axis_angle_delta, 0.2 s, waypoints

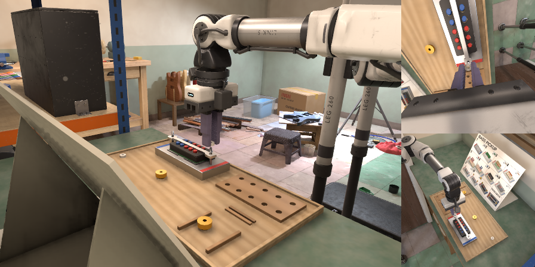R 610 -183 89, -1 0 -100, -100 2 1, 15. Camera 1039 275 316, -62 -71 -32, -76 65 1

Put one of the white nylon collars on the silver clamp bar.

position: 0.0 0.0 -0.6; rotation: 0.76 -0.02 -0.65 0.7; gripper: 0.0
